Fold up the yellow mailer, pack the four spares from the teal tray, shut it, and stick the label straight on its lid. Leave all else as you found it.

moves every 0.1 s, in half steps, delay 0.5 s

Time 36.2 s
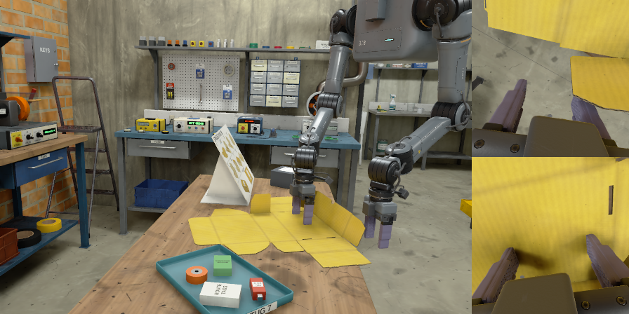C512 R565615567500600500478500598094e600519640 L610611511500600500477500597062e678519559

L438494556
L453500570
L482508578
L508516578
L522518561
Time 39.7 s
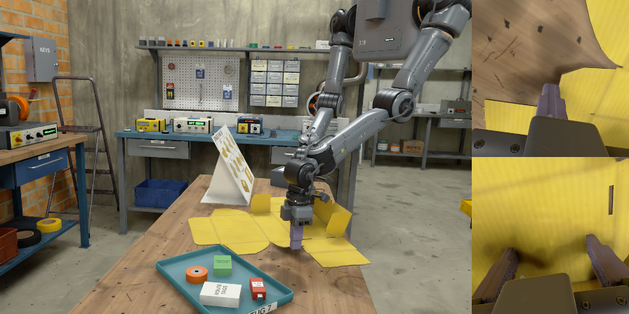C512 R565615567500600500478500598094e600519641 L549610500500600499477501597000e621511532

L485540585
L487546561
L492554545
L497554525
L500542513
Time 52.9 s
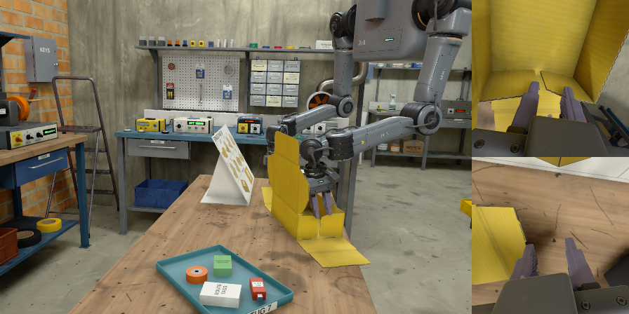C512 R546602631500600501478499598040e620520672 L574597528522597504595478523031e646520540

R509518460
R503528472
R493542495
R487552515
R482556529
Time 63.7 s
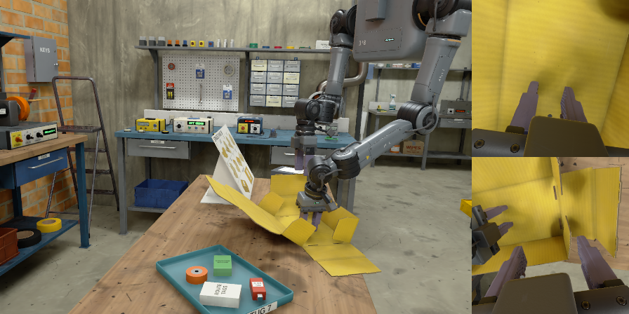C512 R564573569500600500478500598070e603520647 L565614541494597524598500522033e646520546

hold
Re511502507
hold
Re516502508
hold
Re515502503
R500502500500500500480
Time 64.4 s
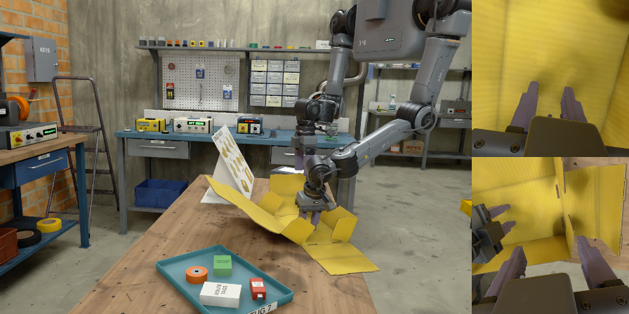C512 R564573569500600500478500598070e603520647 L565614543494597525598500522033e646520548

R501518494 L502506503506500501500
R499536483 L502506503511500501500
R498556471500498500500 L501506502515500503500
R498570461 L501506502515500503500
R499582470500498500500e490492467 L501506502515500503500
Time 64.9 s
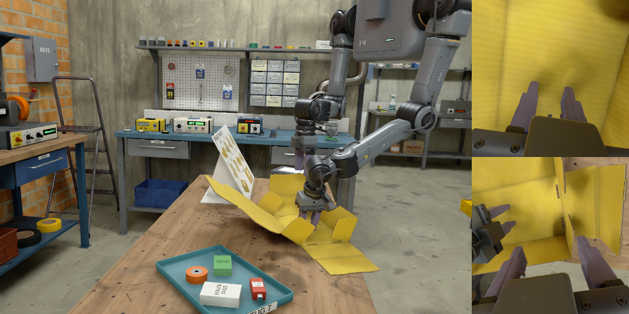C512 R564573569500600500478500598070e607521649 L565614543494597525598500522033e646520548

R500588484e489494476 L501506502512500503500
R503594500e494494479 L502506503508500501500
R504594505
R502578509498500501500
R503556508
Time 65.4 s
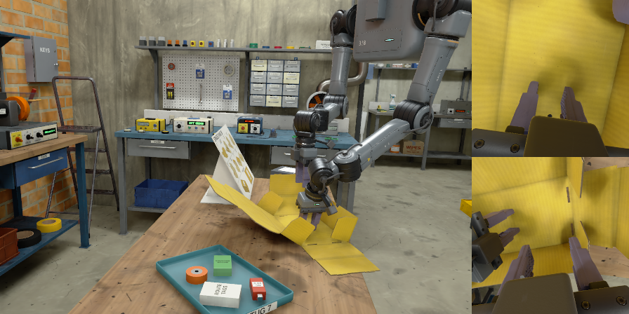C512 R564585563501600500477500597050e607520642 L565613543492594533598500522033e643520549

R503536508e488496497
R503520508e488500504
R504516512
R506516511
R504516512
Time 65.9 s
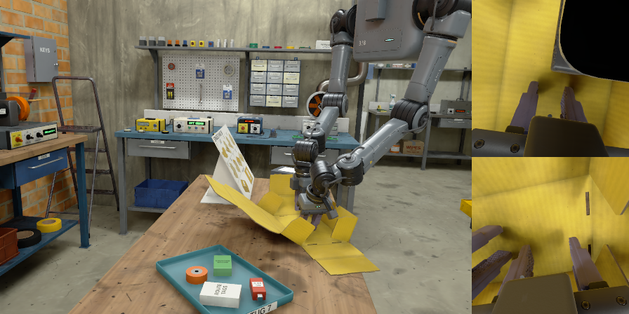C512 R564607561501600501476500597050e604518635 L565613543491591539598500522033e641519549

R507522515
R507524515
hold
hold
L502490499
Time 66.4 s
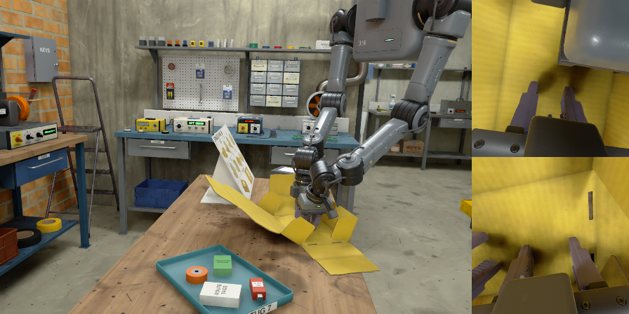C512 R565615563500600500476500597050e602518635 L565613543491592539598500522033e641519549

L505468493497500500500
L506442482492498499500
L509426473485498497500
L509416465481498495500
L506416459477498493540
L492428445476498488540
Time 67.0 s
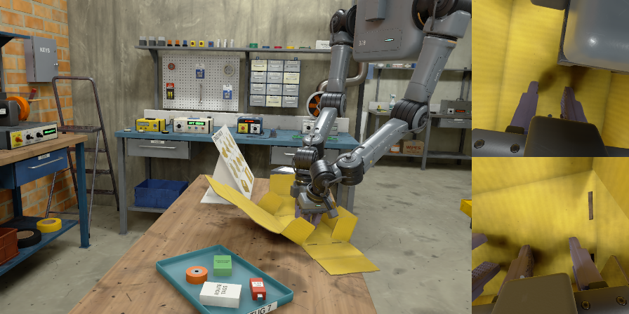C512 R565615563500600500476500597050e602518635 L565611542491592539598500522033e641519549

L473444427476500486540
L454458409478502484540
L449470405478502484540
L456478425482500486540
L475486451487500490532
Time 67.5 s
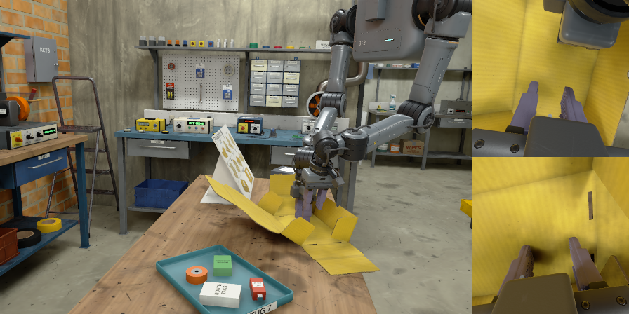C512 R565615563500600500476500597050e602518635 L566591533495597523597500524033e648520555

L490494477
hold
hold
hold
hold
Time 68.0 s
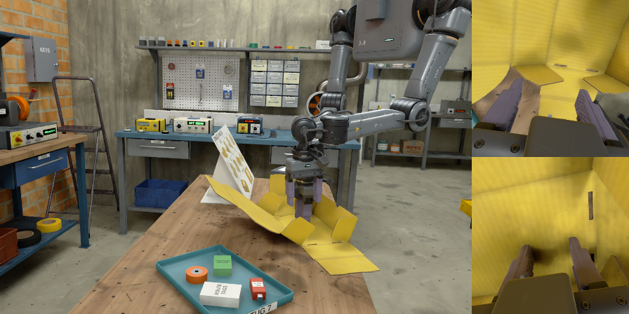C512 R565615563500600500476500597050e602518635 L555581511508600503597492524073e635518537

hold
R508526517 L502514503
R509528518 L505530503
L508548504502500499500
L509558505
L508550504
L508534504
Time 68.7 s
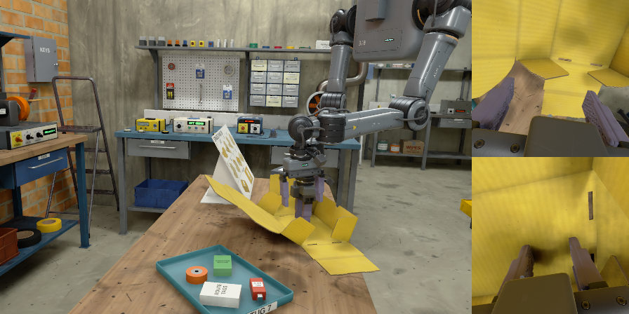C512 R565615563500600500476500597050e602518635 L554581509509600502597491524094e633517534

L518514506500500497500
L533498510501500494500
L544488514501500492500
L554488517504500489500
L558494518503500490500
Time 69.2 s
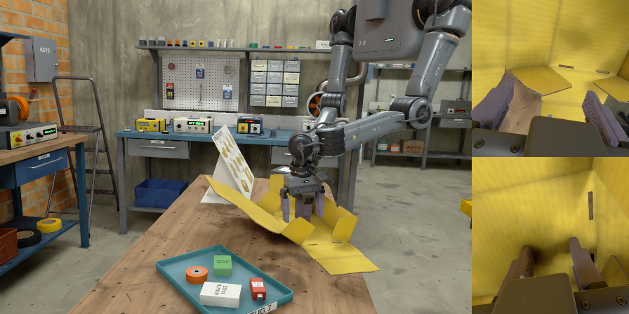C512 R565615563500600500476500597050e602518635 L555593509509600502597490524094e633516530

L556502517
L552512515500500500500
L547518514500500503500
L541520514500500503500
L533522513501500504500
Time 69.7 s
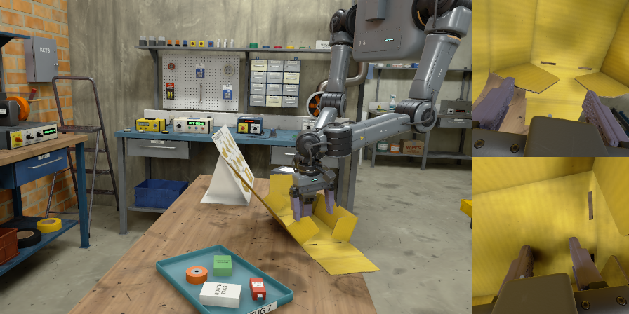C512 R565615563500600500476500597050e602518635 L564591512515599504596485524094e638518534

L524526512499500506500
L518528514498500504500
L508528517498500504500
L503532523501502507500
L500536526500502510500
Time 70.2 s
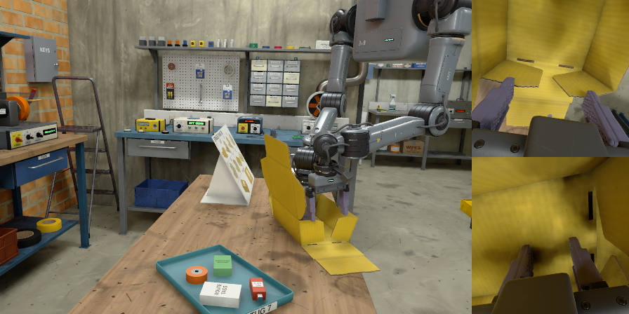C512 R565615563500600500476500597050e602518635 L575593514511599502596489524094e651521538

L503538526499500508470
L512538521
hold
hold
hold
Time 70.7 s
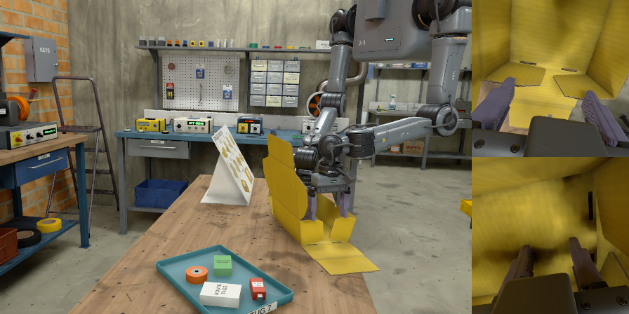C512 R565615563500600500476500597050e602518635 L574594516503600500597497524092e657521537

hold
L517526509502500499500
hold
hold
hold
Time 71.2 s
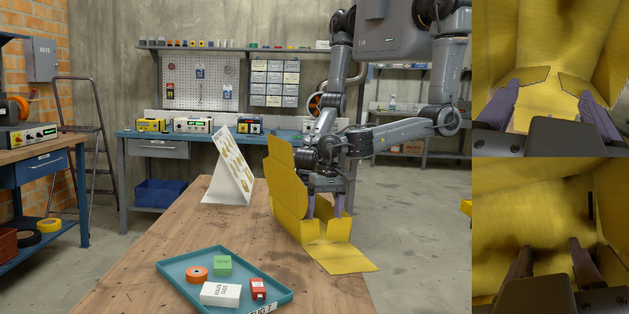C512 R565615563500600500476500597050e602518635 L572595518499600499597501524072e658521536

R505514509
R501498502
R495476491
R491452482
R495430487
R502418499500500500492
R503416510
R499420518497500502500
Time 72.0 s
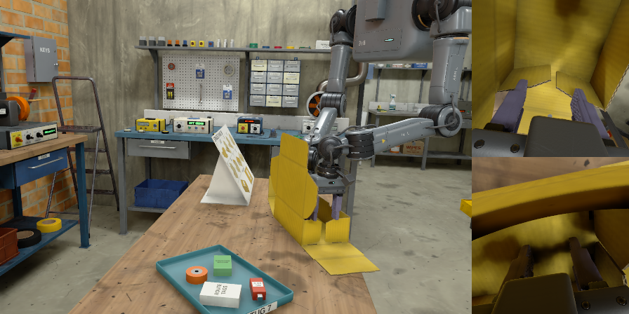C512 R565615563500600500476500597050e602518635 L572596518499600499597501524061e658522536

R486428544484500512500
R473434569472500522500
R468438589473500521500
R466442593481500515500
R467468597
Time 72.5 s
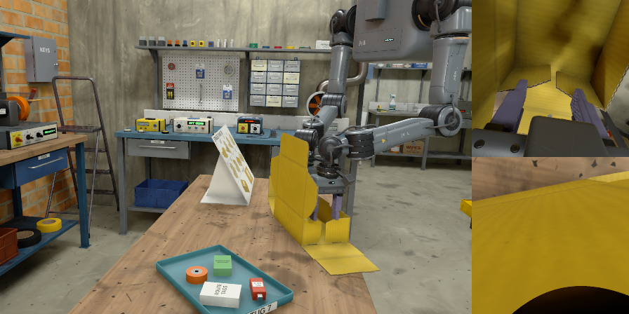C512 R563595560500600499476501597050e604519639 L572596518499600499597501524061e658521536

R469496606502500499500 L518524506
R468516609508500491500
R471526606513500485500
R482526580512500486500
R491520553507498489500
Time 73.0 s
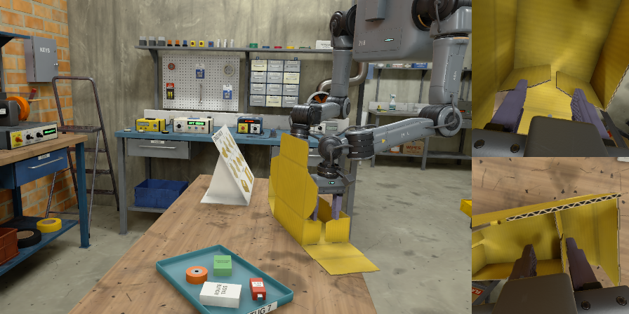C512 R555576578485597480475515596042e616522663 L572596518499600499597501524061e658521536

R497526525
R504538505500500500500
R506558495497502502500
R508570494494502502500
R506562495494502502500e492500509
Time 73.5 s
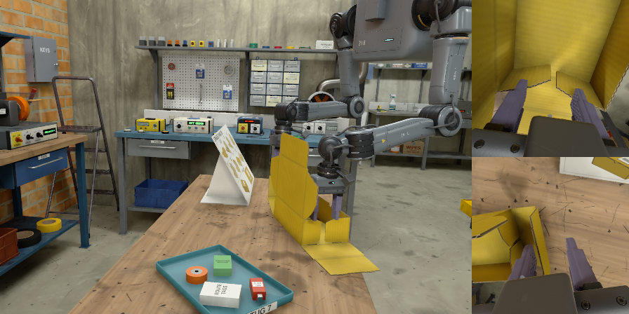C512 R546579604493599486476512596042e628521659 L572596518499600499597501524061e658521536

R506544495494500502500e492500509
R504524499e497500505
Re501500502
R505502503
hold
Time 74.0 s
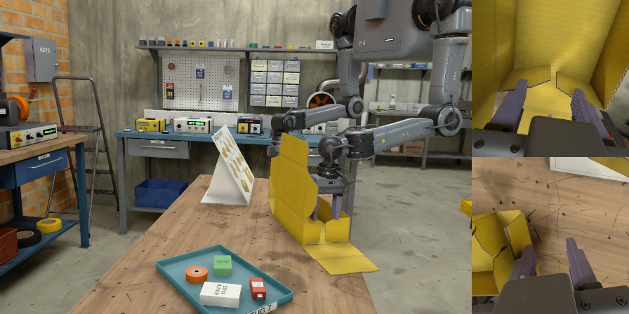C512 R546589606494599485476513596042e626521659 L572596518499600499597501524061e658521536

hold
hold
R507502505
R509502505
hold
hold
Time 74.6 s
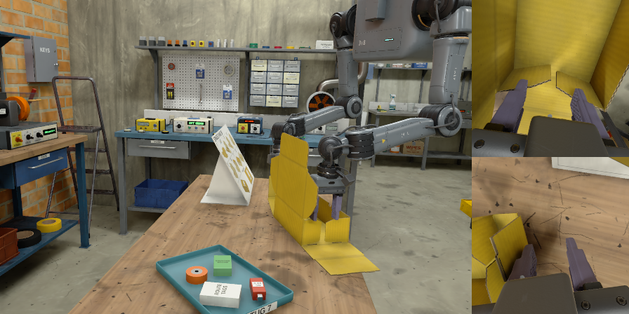C512 R546597605493598482476516596042e625521660 L572596518499600499597502524061e658521536

hold
R508506491497502502500
R513506477491502507500
R516494465480504510500
R516478459469506512500
R520476454463506514500
R519482452464508513500
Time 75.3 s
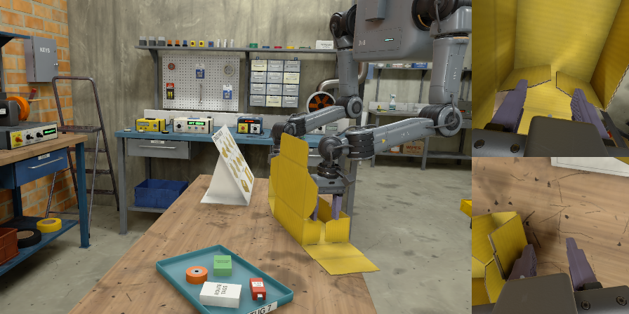C512 R547597605493598482476516596042e626521660 L572596518499600499597502524060e658521536

R519490450467508510500
R519496450472506507500
R519500447484504502500e502500499
R520504444e488504504
R518514448
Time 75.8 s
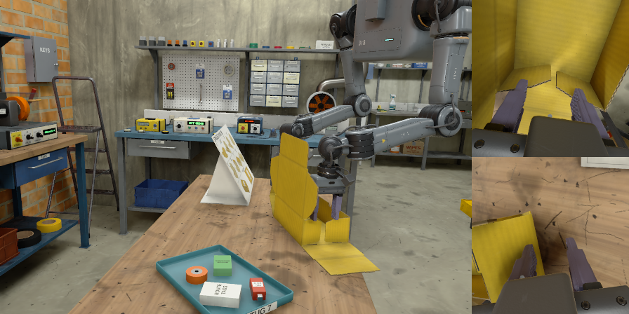C512 R549595596483592465478531592042e635519657 L572596518498600499597502524060e658521536

R517522454503498500500
R509530470517498505500
R502536486531500507500
R498538497539500508500
R496536498540500509500
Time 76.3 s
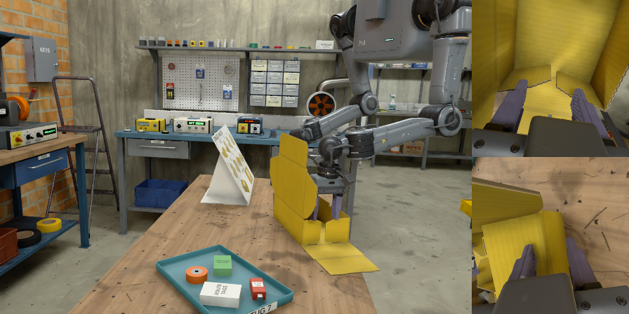C512 R553592582474580446480550584042e639518654 L572596518498600499597502524061e658521536

R496536498541500511500
R494536502541502511488
R492536516537502509500
R491532527531502507476
R496520524518502504500
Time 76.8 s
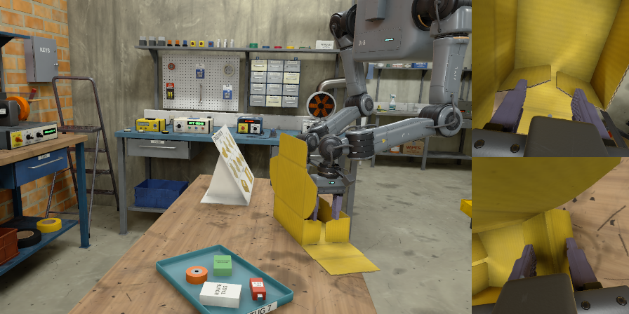C512 R554599572472586458478537590043e632519651 L572596518498600499597502524062e658521536

R498512520
hold
R501506512
R503514513
R504524515
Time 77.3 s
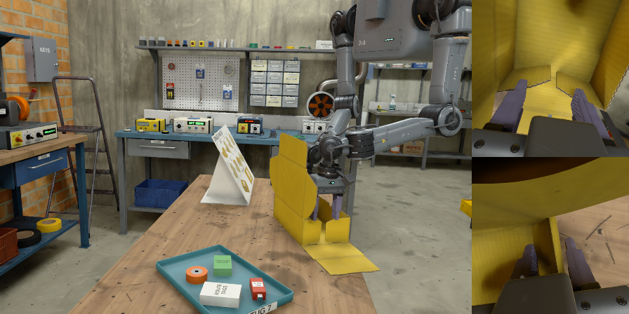C512 R551608572464593490476501597040e618520642 L572596518498600499597502524062e658521536

R508532517
R509532518504502499493
R509530518
R509528518503500500492
hold
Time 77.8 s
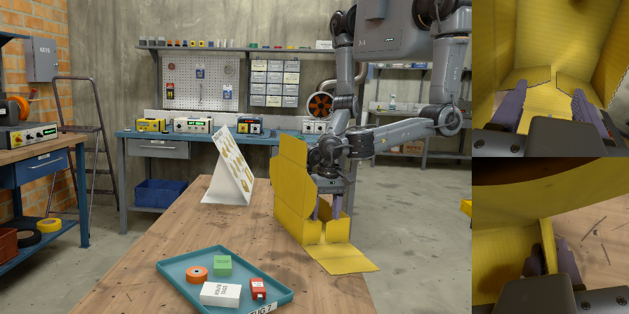C512 R551609574463593494476497597021e617520642 L572596518498600499597502524061e658521536

hold
hold
hold
hold
hold
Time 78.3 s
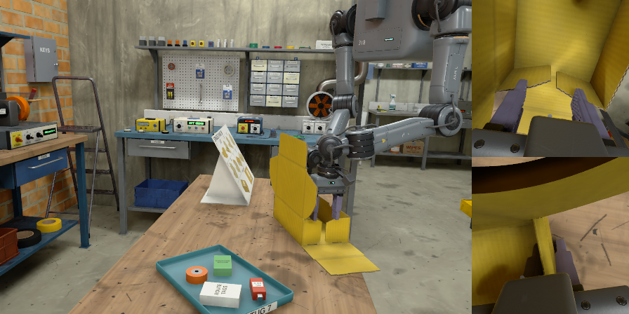C512 R551611575464593496478496597017e616520641 L572596518499600499597502524061e658521536

R510530515
R511534517501498504500
R513538520
R514540522
R514540522
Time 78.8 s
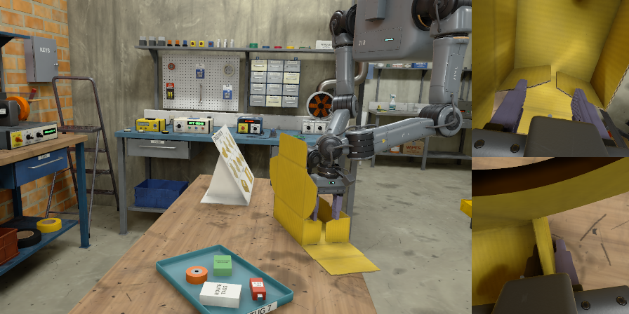C512 R551611575464593496478496597016e616520641 L572596518499600499597502524061e658521536

hold
hold
hold
hold
R514540522
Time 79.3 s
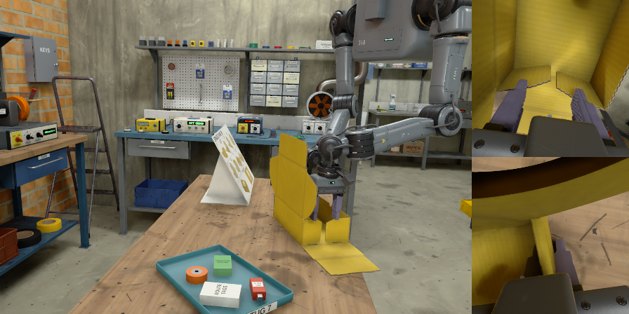C512 R551612575465593496478496598017e616520640 L572596518499600499597502524061e658521536

R516544523
hold
R516544523
hold
hold
R511532517
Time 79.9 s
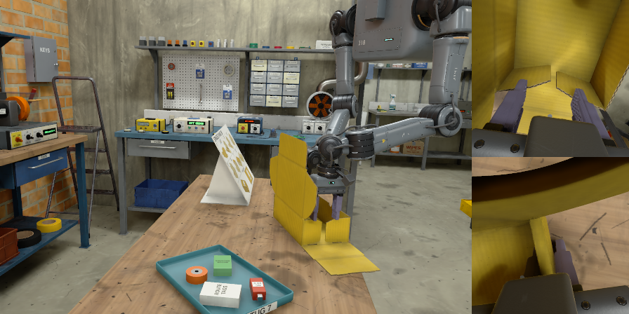C512 R551612575465594496479496598016e616520640 L572596518499600499597502524062e659521536

R507520512
R502510506
R498500501499496508510
R500500500498496507503
hold
R502508503
R506518508
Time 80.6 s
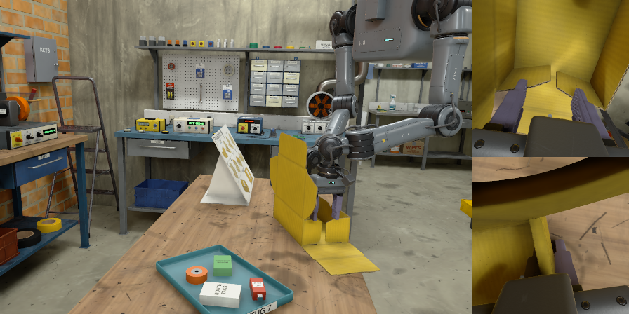C512 R551612575466594497478495598016e616520640 L572596518499600499597502524062e658521536

R509524511
R511528514501500502494
hold
R511528514501500504500
hold
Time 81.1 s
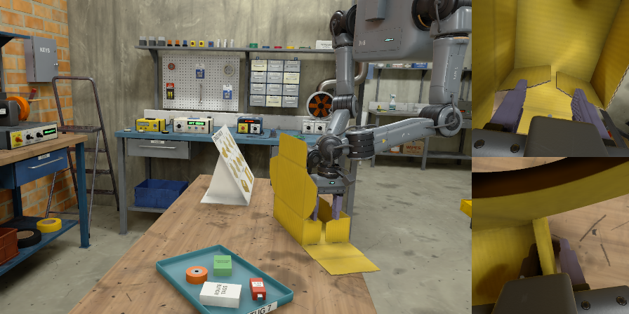C512 R551611575464593496477496597026e616520641 L572596518499600499597502524062e658521536

hold
R512532516
R515536519
R516540520
R517542522
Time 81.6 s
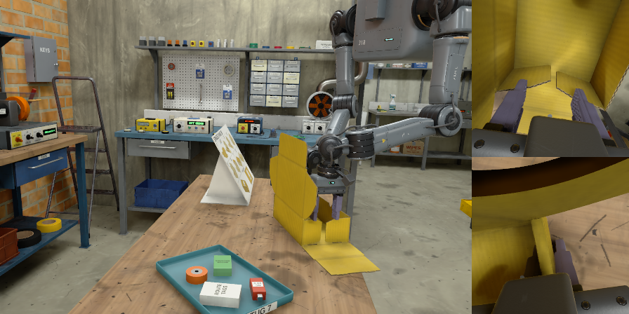C512 R551612575464593496478496597016e616520640 L572596518499600499597502524062e658521536

R517542522
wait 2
R512532519 L508508501
R507524512 L502492493500500497469
R503516508 L500468484502494499500
R500510500 L507450474502484499500
L540474454500456500500
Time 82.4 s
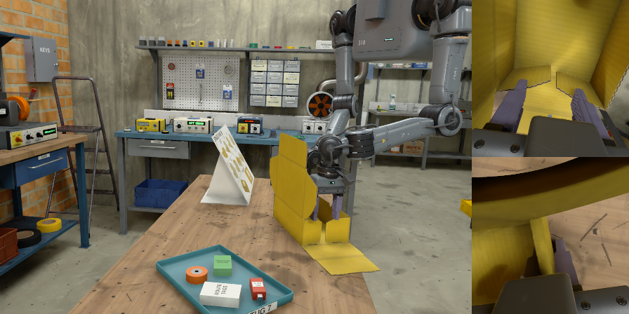C512 R551612575465594496478496597016e616520640 L572596518499600499597501524062e659521536

R500510500 L569506426499426498500
L578522408499412498500
L564522404500408500500
L542522398500408500500
L517522392499410498500
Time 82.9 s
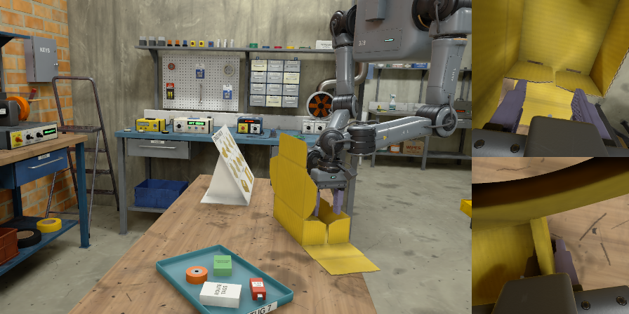C512 R551612575466594497478495597016e616520639 L573589514500600500596500530062e657522540

L494522388497410500500
L480526386497414500500
L478540410499432498500e431484445
L484554444500454500500e443484456
L492558476498478501500
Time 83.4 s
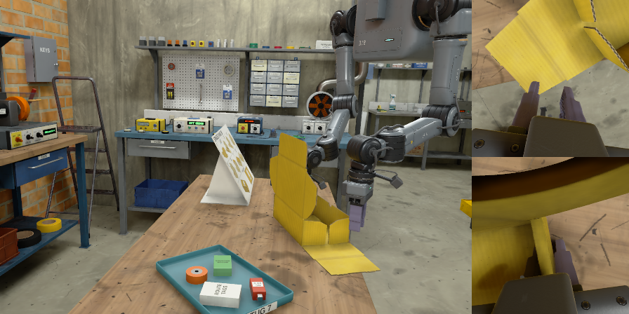C512 R551612575465593496478496597016e616520640 L589593490500600501546499589031e661522541

L498550491497494500500
L501530502
hold
hold
hold
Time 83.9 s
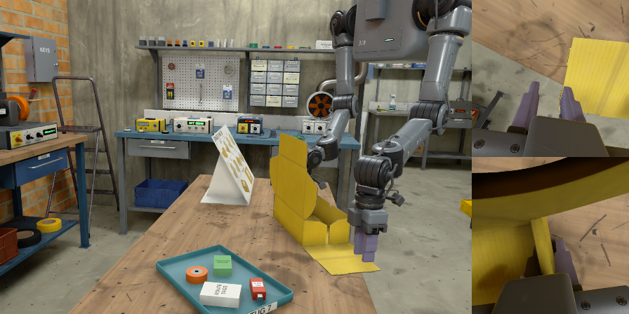C512 R551612575464593496477496597016e616520640 L585603466500600501479499598031e645519528

hold
L500500500
L499500498
hold
hold
hold
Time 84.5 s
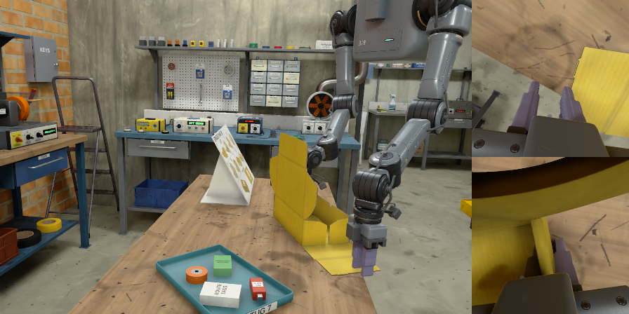C512 R551612575464593496477495597016e616520640 L585609465500600500476500597031e642517525

L503512500
L504524502
L504528502500498500500
L502526506
L498516517
L494504528
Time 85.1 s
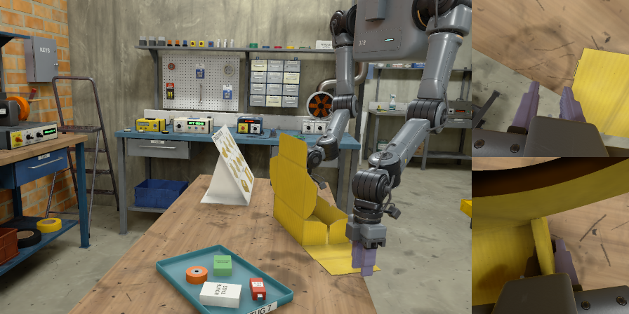C512 R551612575464593496477495597016e616520640 L585609465500600500476500597031e642517525

L496494521
L498490517
L498480520
L496470521
L496466524
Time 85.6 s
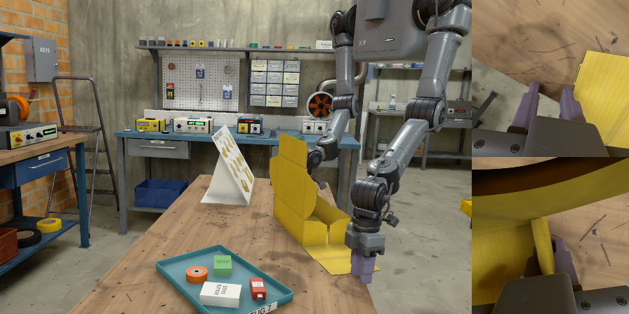C512 R551612575464593496477495597016e616520640 L585615467500600500475500597031e640517524

L494466528
L495470532
L494474535
L491478540
L490480549
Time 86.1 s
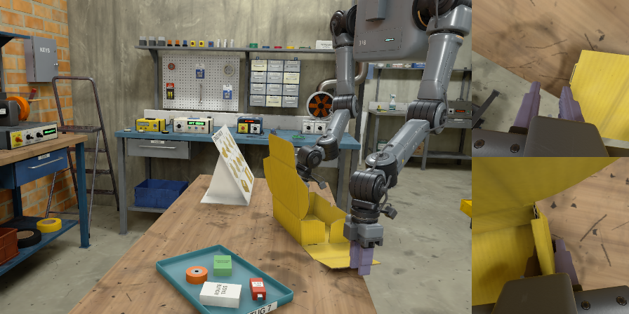C512 R551612575464593496477496597016e616520640 L584609468500600498475502597028e643518527

L488486555
L488496555
L491506540
Le510502497
Le515500483
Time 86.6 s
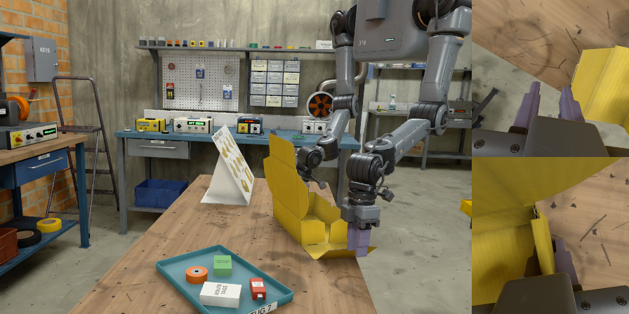C512 R551612575464593496477496597016e616520640 L583600473500600499475501597028e648520533

Le513498477
Le508498478
Le507496477
Le505496474
Le504494469
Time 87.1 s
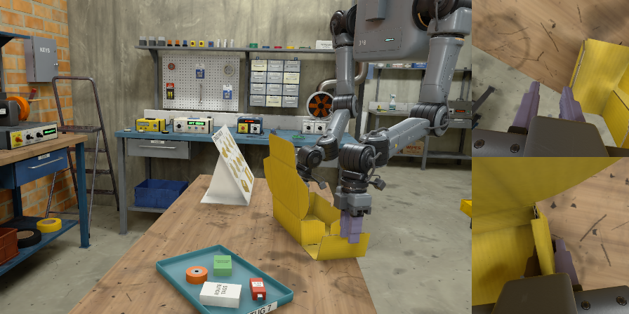C512 R551612575464593496477496597016e616520640 L581596482501600500475500597030e651521536

Le503494468
Le502492463
L501500502500500500512e500490462
L500502513e502492476
L495508529e500500497
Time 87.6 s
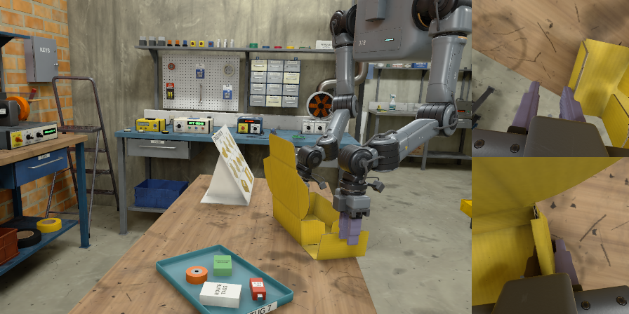C512 R551612575464593496477495597016e616520640 L581598483500600500475500597030e653520529

L491518535
L491526530
L490538510
L493550488
L497556470
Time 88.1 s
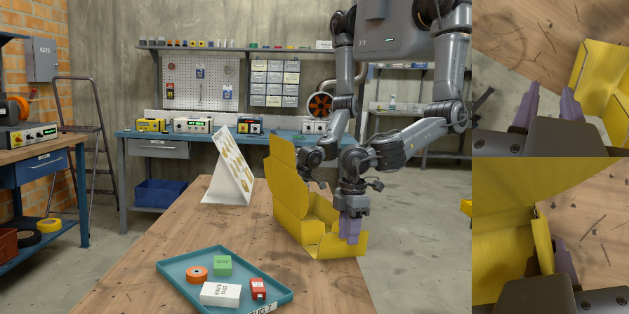C512 R551612575464593496478495597016e616520640 L580597483500600499475501597030e654518520

L499556463
L497544480
L498524504
L498500514
L499478508
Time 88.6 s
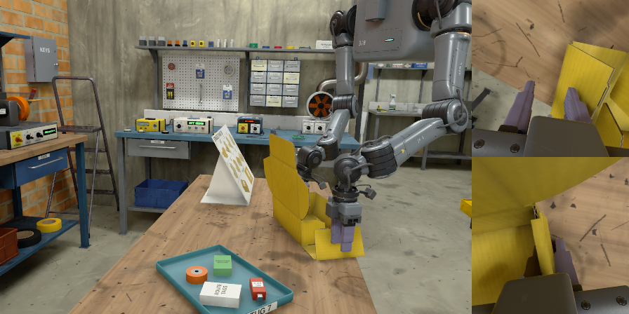C512 R551612575464593496478495597016e616520640 L578606488500600500475500597042e652517518

L499466508506500508500
L497464512512498519500
L495460519518498526500e532510518
L492454529525498529500e523508520
L489454541528496529500
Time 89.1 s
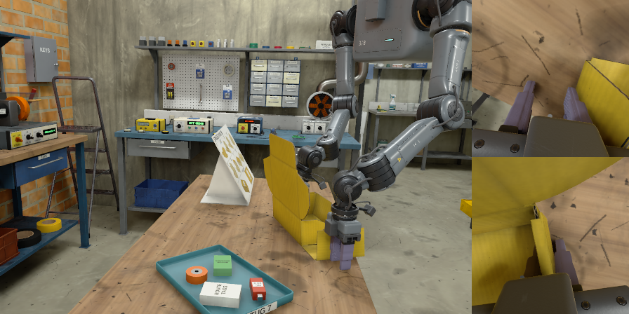C512 R551612575464593496478495597016e616520640 L577614484500600500475500597041e647515514

L488456550526494530500
L488458550526492530500
L489460541527492527500
L491468537523492523500
L490480543519492521500
